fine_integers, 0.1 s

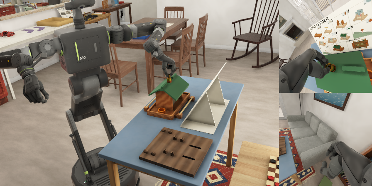R 427 -347 341, 22 35 -91, 92 -38 8, 11, tips 18 29 107, 18 65 108, 7 44 74, -10 40 66, -21 39 60. L 310 418 220, 0 0 -100, -51 -86 0, 1, tips 16 -36 124, 24 -53 126, 6 -52 124, -10 -40 66, -21 -40 59. Base. Camera 1542 -494 860, -78 44 -44, 52 85 -8
42729,-34734,34071,-24136,-16443,-5758,1111,1770,2853,10671,1757,6543,10773,666,4386,7426,-956,4008,6604,-2132,3908,5994,31020,41794,21978,30273,-8264,15,109,1589,-3648,12399,2401,-5333,12553,629,-5182,12422,-982,-4004,6578,-2129,-3962,5935,0,0,0

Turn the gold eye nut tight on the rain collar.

42747,-34758,34056,-24132,-16440,-5754,1136,1767,2813,10637,1737,6587,10841,666,4390,7441,-958,4016,6574,-2118,3909,5948,31059,41783,21947,30215,-8470,18,0,1640,-5362,11740,2118,-4347,12169,534,-4624,12093,-983,-4005,6327,-2117,-3960,5685,-1,1,-4
